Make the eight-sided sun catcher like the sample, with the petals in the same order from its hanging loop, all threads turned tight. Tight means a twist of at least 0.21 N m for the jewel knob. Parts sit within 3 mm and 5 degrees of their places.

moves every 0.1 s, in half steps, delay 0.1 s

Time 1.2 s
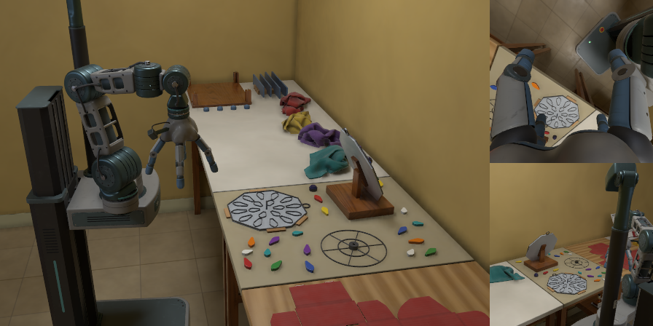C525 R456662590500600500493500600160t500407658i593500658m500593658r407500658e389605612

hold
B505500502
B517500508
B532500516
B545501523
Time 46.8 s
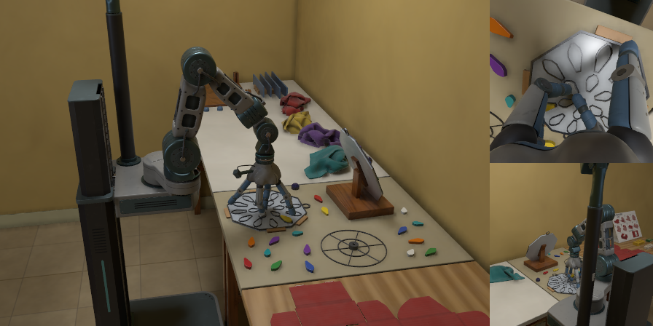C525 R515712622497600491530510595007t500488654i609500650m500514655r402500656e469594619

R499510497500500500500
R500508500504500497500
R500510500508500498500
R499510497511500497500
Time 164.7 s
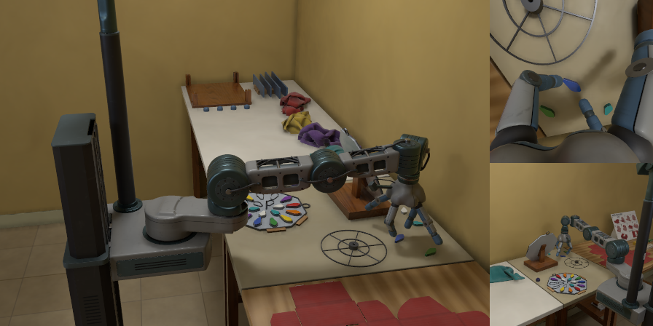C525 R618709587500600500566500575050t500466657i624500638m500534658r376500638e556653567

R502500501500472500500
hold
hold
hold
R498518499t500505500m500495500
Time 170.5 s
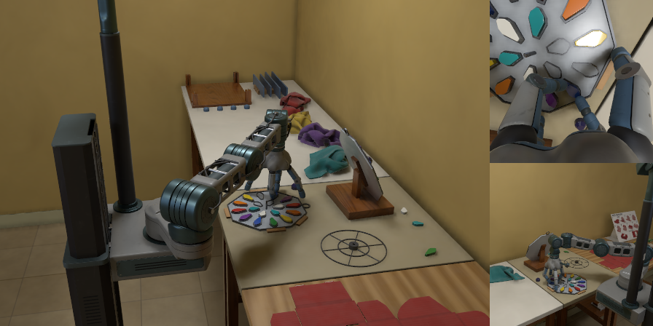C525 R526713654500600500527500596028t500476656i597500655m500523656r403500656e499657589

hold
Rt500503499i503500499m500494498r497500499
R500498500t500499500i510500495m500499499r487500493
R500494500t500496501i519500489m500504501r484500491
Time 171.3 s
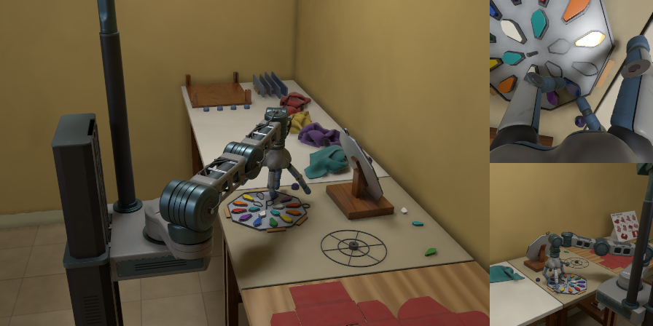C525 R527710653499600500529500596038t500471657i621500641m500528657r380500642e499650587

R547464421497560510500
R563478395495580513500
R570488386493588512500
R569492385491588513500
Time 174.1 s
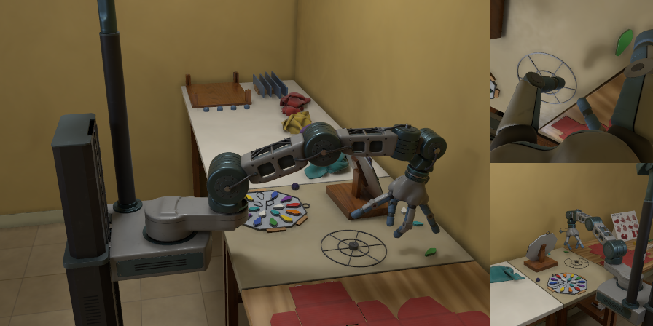C525 R607700570476597498508500400039t500471657i624500638m500529657r377500638e551635565

R490554485
R490550493
R493542496
R486524497
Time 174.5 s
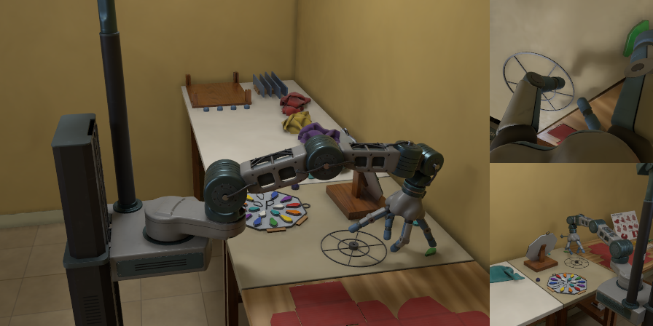C525 R605712567476597498508500400039t500471657i624500638m500529657r377500638e551641557

R472508494
R455504491
R444502490e466490461
R447502492e469490470
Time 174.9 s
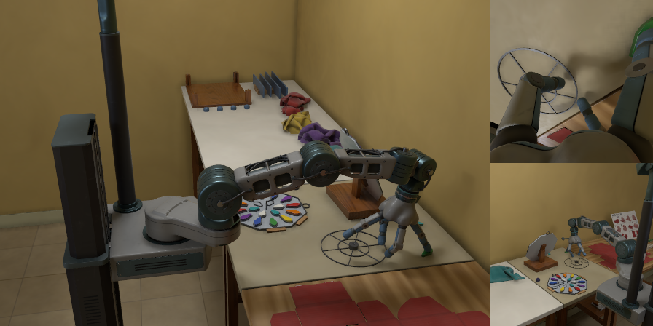C525 R597712566477597498508500400039t500471657i626500636m500529657r377500638e545641550

R460502494i497500503
R478502499
R491502500i496500504
hold
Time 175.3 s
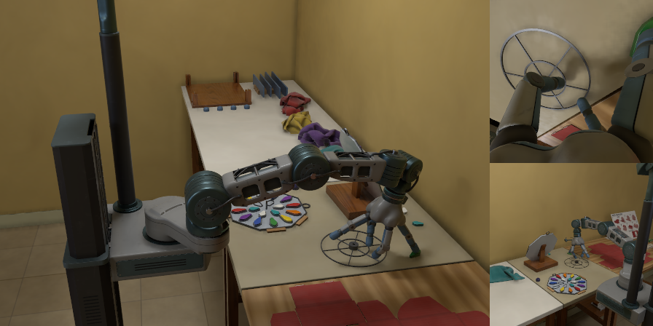C525 R592713565477597498508500400039t500471657i626500636m500529657r377500638e540640547

Ri495500504
Ri496500504
R498498499t500495500i495500504m500505500
R498490499
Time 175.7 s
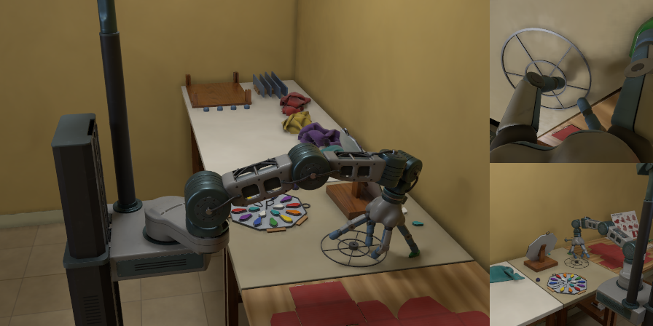C525 R592712565477597498508500400044t500468657i624500638m500531657r377500638e540640547

R500482500i495500504
R500476500i499500501
R506470501502490501500i502500498
R513470500507474499500i503500498
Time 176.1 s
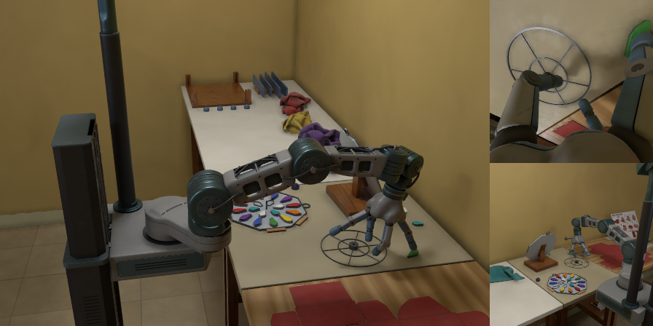C525 R593707565476597498513501401049t500466657i622500640m500534657r377500638e541635548

R524476502512452495500
R533484502515430492500
R538492502518418492500
R541498504517414493500
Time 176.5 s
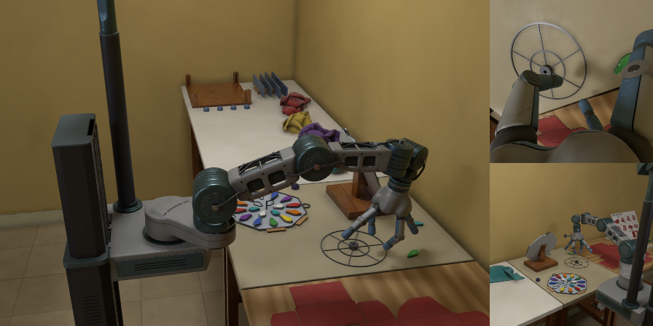C525 R600704566482598499560510420049t500466657i624500638m500534657r377500638e545636549

R541500504515412492500
R542500502515410490500
R542500502512410491500
R542500502510412490500
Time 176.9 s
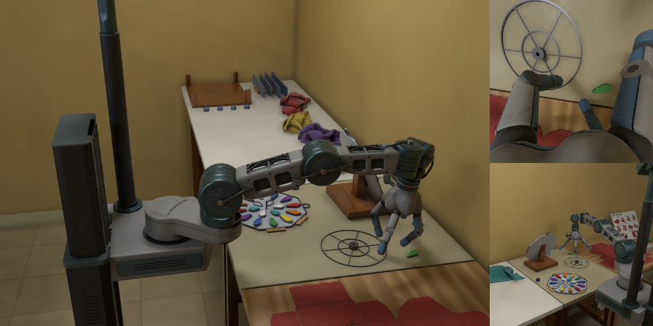C525 R608704566488599499596511474049t500466657i624500638m500534657r377500638e550640552

R543500505509412491500
R542500502507410490500
R541502504506410489500
R541506504504412488500
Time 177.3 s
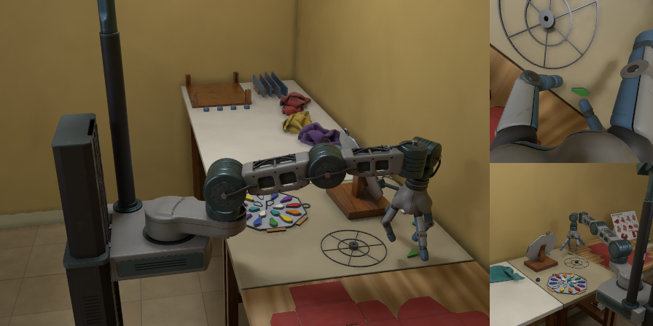C525 R616704567494600500595505530049t500466657i624500638m500534657r377500638e554645556

R538516502503424490500
R529528502501444494500
R517528502500466496500
R508516502499484497500
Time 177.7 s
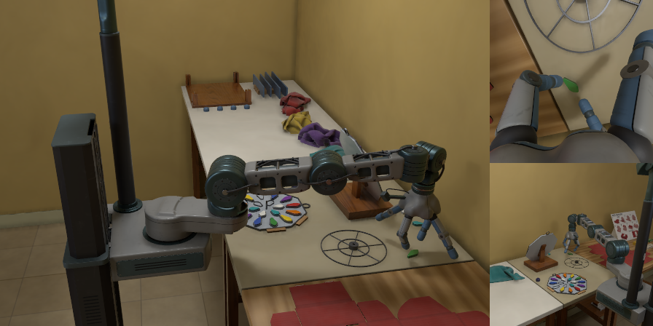C525 R622709568499600500573500568049t500466657i624500638m500534657r377500638e555652559

R503504499
hold
hold
R499518497500500500500t500504500m500495500
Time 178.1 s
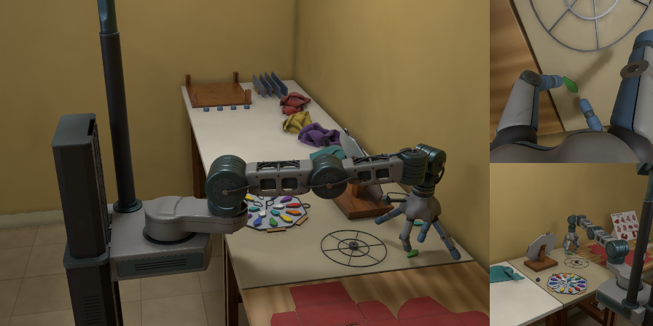C525 R622710567500600500573500569049t500466657i624500638m500534657r377500638e555653559

R500534496500496500500
R500532496t500504500m500495500
R500516500t500505500m500495500
Rm500495500
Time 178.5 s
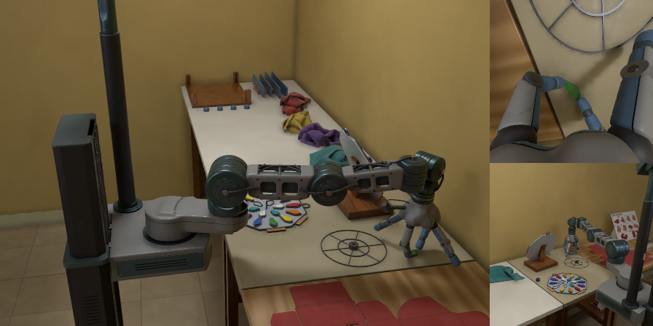C525 R622715567500600500572500570037t500472657i624500638m500528657r377500638e556658558

Rt500505500m500495500
Rt500501499m500497499
Rt500504498i498500502m500493497r504500503
Rt500506498i495500505m500490496r506500505
Rt500507498i493500506m500490496r507500505
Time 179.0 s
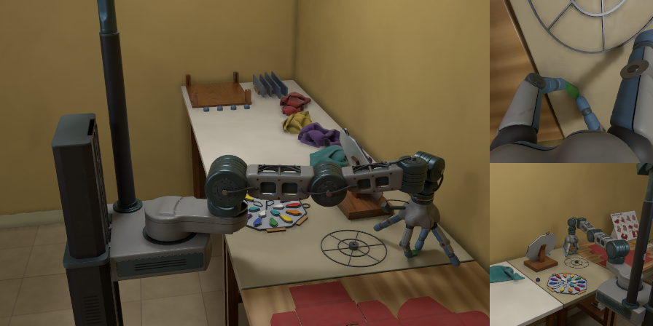C525 R622715567500600500572500570030t500475656i623500639m500524656r378500640e556658558

Ri493500506r507500505
Ri493500506r507500505
R500498500i493500505r506500504
R497484501r506500504
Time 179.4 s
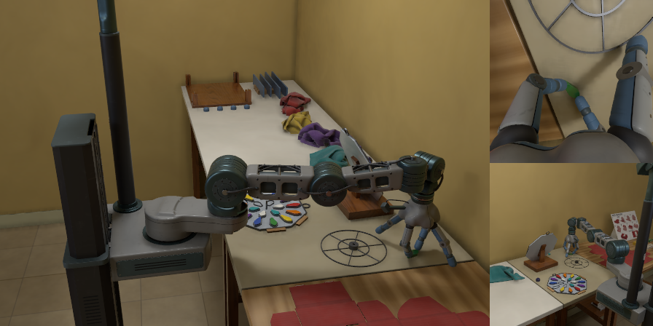C525 R622715567500600500572500570028t500476656i614500646m500523656r387500646e556658558

R493462505i496500503r506500504
R474450523501492498500i494500504r505500503
R442452548503482499500r505500503
R421466562504478502500i498500501r505500503
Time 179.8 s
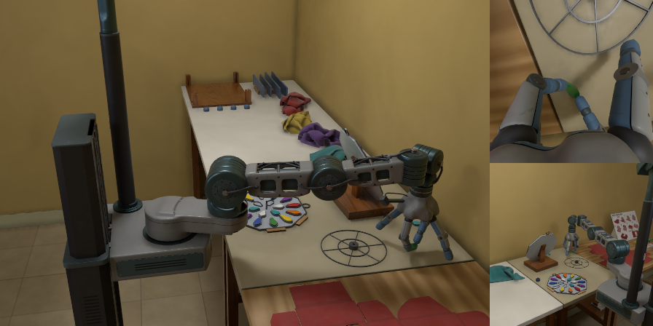C525 R617706572501600500567499574028t500476657i607500651m500523656r393500650e555650557

R416484564505478503500
R420496564504478505500i499500501r504500503
R417500566504476505500i497500502r504500503
R409500572505474503500i497500501r505500503
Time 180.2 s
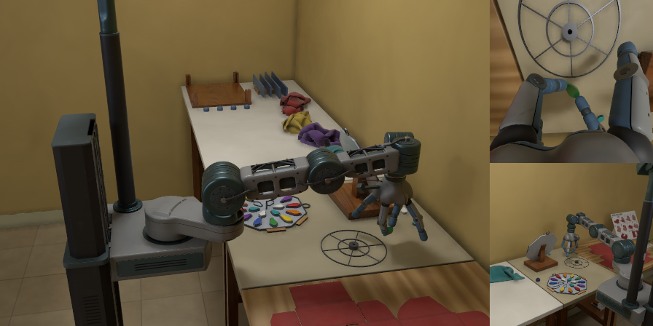C525 R603704583501600502557498582028t500476657i606500652m500523656r398500653e549648557

R402502577505474503500i501500499r505500502e433496507
R399502582504472502500i500500499e430498517
R395502585504470502500i496500502e427498522
R395498585506470501500
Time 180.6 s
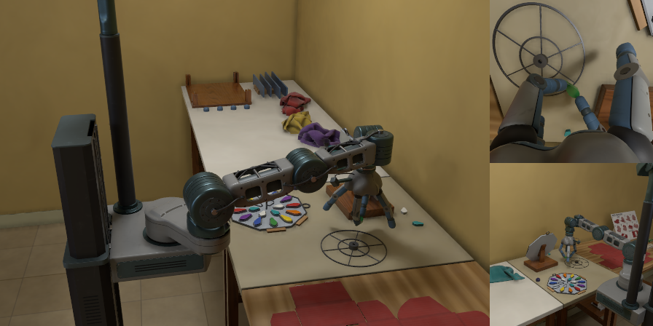C525 R583704599500600504540496592028t500476657i605500652m500523656r403500656e535648560

R396502583506472501500i494500503
R398500584504472500500e421498528
R397500586504470500500e420496530
R396498583504470500500e435500536
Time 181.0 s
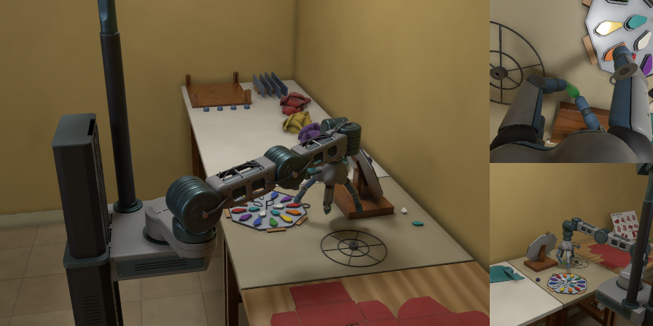C525 R561704617499600507520493598028t500476657i599500655m500523656r403500656e520648566

R400500585505472498500e444502540
R400502585504472500500e444504540
R396498583505472498500e450506543
R399500582505470498500
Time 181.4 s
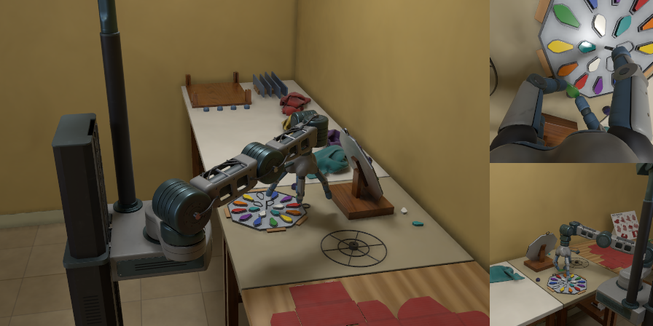C525 R540704634498599510499490599028t500476657i598500655m500523656r403500656e508649575

R402506581505472498500
R402510581505472498500
R419520566504478497500
R449538541503486499500
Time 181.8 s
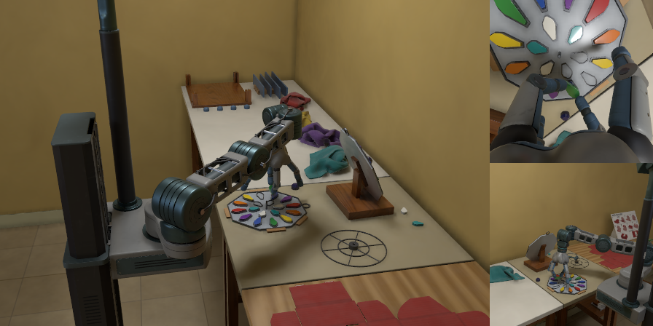C525 R519705651498599513479487597028t500476657i598500655m500523656r403500656e501654585

R476536519502494501500
R492518507
R497504501
hold
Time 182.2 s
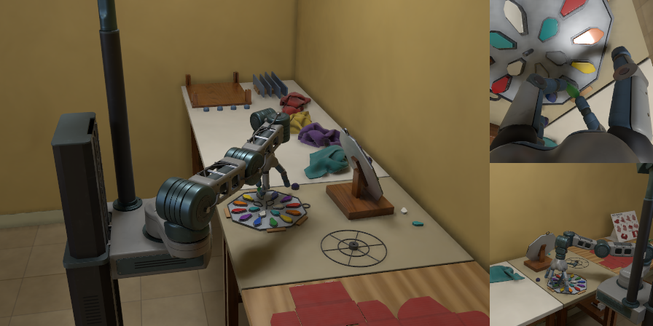C525 R514711655497599514475486596028t500476657i598500655m500523656r403500656e500659586

hold
R502504501
R503510499e490510493
R502510496e489506492
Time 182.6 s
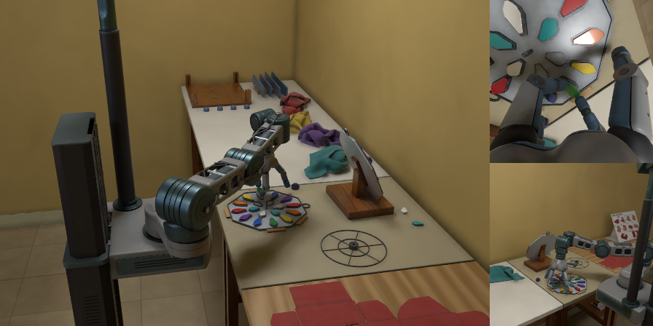C525 R514712655497599514475486596028t500476657i598500655m500523656r403500656e499659586

R500506496498500499500e493504496
R499504497492500498500e500498509
R501504498486500497500e504494518
R501506503482500495500
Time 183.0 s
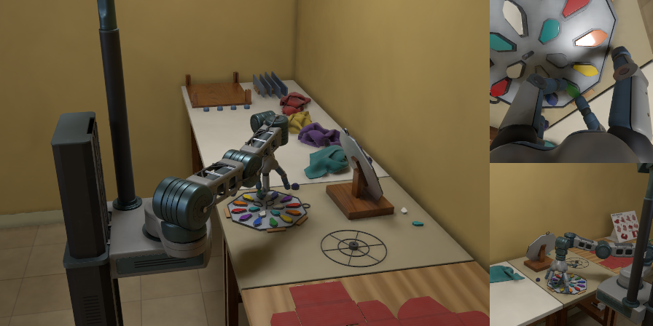C525 R514713654498599510475490596028t500476657i598500655m500523656r403500656e499659587

R500504504482500495500
R498504504488500498500
hold
Rt500503499i501500500m500494498r498500499
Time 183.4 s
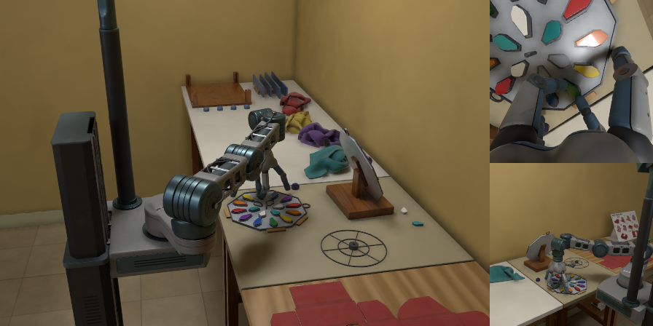C525 R514713655500600500475500597028t500476657i598500655m500523656r403500656e500657591

Ri504500498r495500498
Ri505500497r493500497
R501502498t500503499i506500496m500496499r493500496
Rt500499500i512500493m500501500r488500493
